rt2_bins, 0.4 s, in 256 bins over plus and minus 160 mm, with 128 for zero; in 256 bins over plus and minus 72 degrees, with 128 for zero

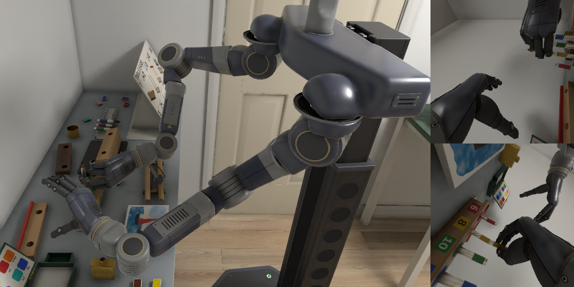R 591 -79 122, 94 -27 -22, 28 96 1, 6, tips 12 37 124, 23 58 125, 6 59 126, -10 43 56, -22 42 51. L 632 103 179, 88 -32 -35, -3 69 -72, 96, tips 15 12 123, 21 -106 124, 4 -106 125, -13 -107 122, -28 -104 102. Base. Camera 410 777 788, -17 -82 -54, -98 16 7

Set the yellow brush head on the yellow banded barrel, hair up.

0 128 128 128 128 128 128 219 126 120 130 128 134 129 128 135 129 128 128 128 128 128 128 128 128 128 128 128 128 0 128 128 128 128 128 128 128 128 128 128 128 128 128 128 128 128 128 128
